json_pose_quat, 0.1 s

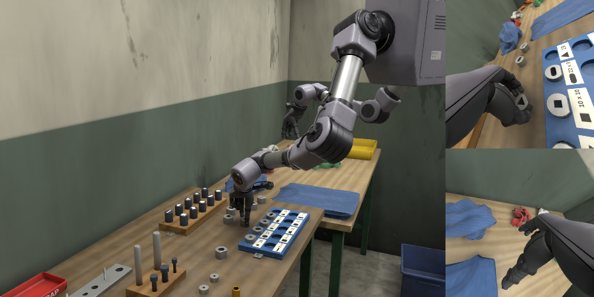R 623 -92 207, -13 -1 -99, 97 -19 -12, 96, tips 15 -12 123, 26 105 124, 5 106 125, -16 106 122, -40 102 103. L 306 402 31, 0 -1 -100, -87 50 0, 42, tips 15 -18 124, 23 -75 125, 5 -75 125, -11 -40 66, -27 -38 59. Base. Camera -702 1149 585, 82 -53 -24, -54 -84 0
{"right": {"position": [0.623, -0.092, 0.207], "rotation": [0.036, -0.770, -0.635, 0.052], "gripper": 0.096, "thumb": [0.015, -0.012, 0.123], "index": [0.026, 0.105, 0.124], "middle": [0.005, 0.106, 0.125], "ring": [-0.016, 0.106, 0.122], "little": [-0.040, 0.102, 0.103]}, "left": {"position": [0.306, 0.402, 0.031], "rotation": [0.002, 0.502, -0.865, 0.002], "gripper": 0.042, "thumb": [0.015, -0.018, 0.124], "index": [0.023, -0.075, 0.125], "middle": [0.005, -0.075, 0.125], "ring": [-0.011, -0.040, 0.066], "little": [-0.027, -0.038, 0.059]}, "base": [0.000, 0.000, 0.000]}

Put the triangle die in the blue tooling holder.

{"left": {"position": [0.306, 0.402, 0.025], "rotation": [0.001, 0.502, -0.865, 0.001], "gripper": 0.034, "thumb": [0.015, -0.022, 0.124], "index": [0.023, -0.071, 0.125], "middle": [0.005, -0.070, 0.125]}}
